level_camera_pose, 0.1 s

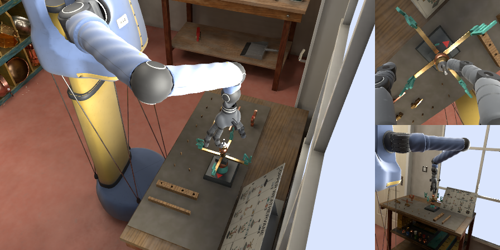R 136 1180 1051, -3 100 -3, -92 -4 -38, 125, tips 0 -91 177, 15 27 180, -15 87 179. Base. Camera 1413, -2 72 70, 100 3 0
R534795513497600497408496462125t500500500i500500500m500500500 B500500500

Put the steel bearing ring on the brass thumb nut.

R532800512497600498407496462152t500501499i500548498m500501499 B500500499
